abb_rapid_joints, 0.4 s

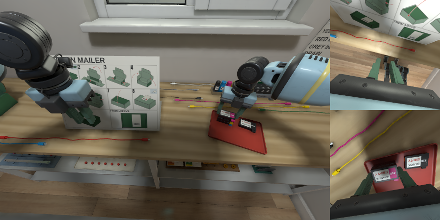R joints 129 43 -103 88 95 -82 66, 578 -265 50, -1 -1 -100, -36 -93 1, 67. L joints 144 57 -96 123 106 -93 68, 427 246 176, 1 -1 -100, 3 -100 1, 26. Torso joints 312. Base. Camera 223 3 451, 67 3 -74, 4 -100 0
T_ROB_R: MoveAbsJ [128.9,42.8,-103.0,88.5,94.6,-81.6,65.8], vmax, fine, tool0;
T_ROB_R: g_MoveTo 67.1;
T_ROB_L: MoveAbsJ [144.3,57.1,-95.9,122.9,105.8,-93.2,67.7], vmax, fine, tool0;
T_ROB_L: g_MoveTo 26.1;
Set_torso [311.5];
Set_base [0.0,0.0,0.0];

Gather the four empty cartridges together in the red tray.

T_ROB_R: MoveAbsJ [128.5,42.8,-103.1,88.6,94.2,-81.1,65.9], vmax, fine, tool0;
T_ROB_R: g_MoveTo 84.1;
Set_base [0.0,0.1,0.0];
